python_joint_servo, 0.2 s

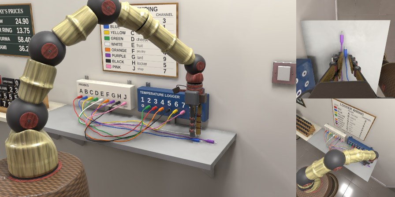R joints 37 22 25 81 0 52 51, 537 -379 46, 0 0 -100, -100 -2 0, 22. Torso joints 146. Base. Camera -637 -837 549, 83 48 -28, 49 -87 -3
arm.servo_j([0.645, 0.381, 0.440, 1.407, 0.004, 0.908, 0.898])
arm.gripper.move(0.022)
torso.move(0.146)
base.move(0.000, 0.000, 0.000)

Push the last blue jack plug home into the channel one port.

arm.servo_j([0.644, 0.387, 0.450, 1.412, 0.004, 0.889, 0.899])
